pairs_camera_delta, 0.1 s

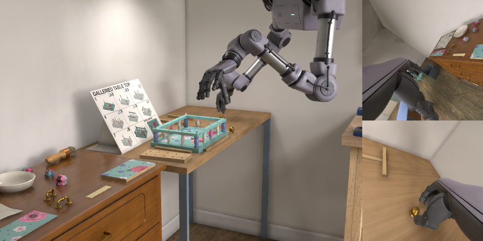R 224 -58 2604, 1 97 23, -27 -22 94, 34, tips 15 22 125, 23 71 125, 5 71 125, -11 40 66, -27 38 59. L 110 -73 1565, -3 99 -13, 77 11 63, 96, tips 15 12 123, 26 -105 124, 5 -106 125, -16 -106 122, -40 -102 103. Base. Camera 604, -1 -97 -23

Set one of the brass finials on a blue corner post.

R: position x=+1 y=+4 z=+2 rotation rx=+0.0 ry=+2.7 rz=+0.6 grip=-1 thumb thumb_x=+0 thumb_y=-1 thumb_z=-1 index index_x=+0 index_y=+0 index_z=+0 middle middle_x=+0 middle_y=+0 middle_z=+0 ring ring_x=+0 ring_y=+0 ring_z=+0 little little_x=+0 little_y=+0 little_z=-1 | L: position x=+0 y=+0 z=+0 | base forward=+0 left=+0 turn_left=+0.0
